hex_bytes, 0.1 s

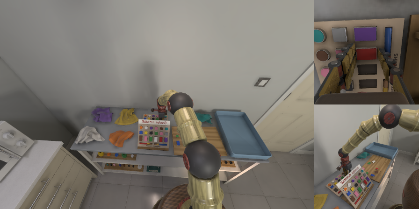R 42 905 691, 0 100 0, -6 0 -100, 45. Base. Camera 1742, 0 69 72, 100 0 0

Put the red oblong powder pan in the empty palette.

8018007C1800800800931800800800
